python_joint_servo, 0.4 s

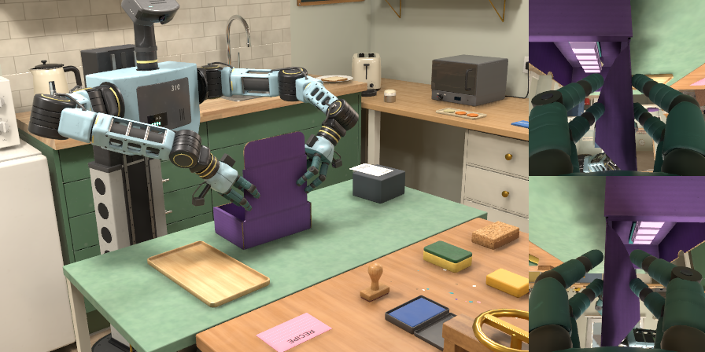R joints 107 54 -119 102 -48 38 37, 520 -106 131, 18 68 -71, -97 24 -2, 27, tips 19 -22 131, 19 21 131, -19 23 131, -19 -22 131. L joints 90 29 -100 62 -40 70 6, 561 56 133, -16 -69 -71, 97 -24 2, 27, tips 19 22 131, 19 -21 131, -19 -22 131, -19 22 131. Torso joints 646. Base. Camera 1486 -1147 653, -62 72 -31, 76 65 -4
right.servo_j([1.862, 0.934, -2.073, 1.777, -0.841, 0.662, 0.649])
right.gripper.move(0.027)
right.move_thumb(0.019, -0.022, 0.131)
right.move_index(0.019, 0.021, 0.131)
right.move_middle(-0.019, 0.023, 0.131)
right.move_ring(-0.019, -0.022, 0.131)
left.servo_j([1.579, 0.510, -1.740, 1.079, -0.700, 1.229, 0.104])
left.gripper.move(0.027)
left.move_thumb(0.019, 0.022, 0.131)
left.move_index(0.019, -0.021, 0.131)
left.move_middle(-0.019, -0.022, 0.131)
left.move_ring(-0.019, 0.022, 0.131)
torso.move(0.646)
base.move(0.000, 0.000, 0.000)

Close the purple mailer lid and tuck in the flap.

right.servo_j([1.861, 0.920, -2.073, 1.774, -0.844, 0.650, 0.662])
right.move_middle(-0.019, 0.021, 0.131)
left.servo_j([1.578, 0.512, -1.740, 1.083, -0.700, 1.226, 0.105])
left.gripper.move(0.026)
left.move_thumb(0.019, 0.021, 0.131)
left.move_index(0.019, -0.022, 0.131)
left.move_ring(-0.019, 0.020, 0.130)
